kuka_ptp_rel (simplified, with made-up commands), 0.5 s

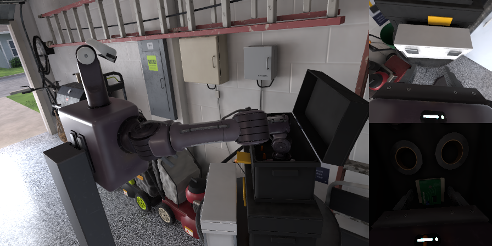R joints 103 59 -127 76 -67 13 -105, 509 -455 1072, 0 0 -100, 53 -85 0, 88. L joints 74 59 -99 136 -35 -27 -94, 367 30 1116, 32 -56 -77, -87 -50 0, 68. Torso joints 932. Camera -305 -782 1749, 64 66 -38, 68 -73 -12

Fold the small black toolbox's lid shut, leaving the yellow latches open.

R: PTP_REL {A1 10.06, A2 2.11, A3 2.48, A4 2.72, A5 -11.91, A6 0.79, A7 -1.81}
R: GRIP(88.2)
L: PTP_REL {A1 -0.05, A2 0.16, A3 -0.04, A4 0.18, A5 0.09, A6 -0.09, A7 -0.09}
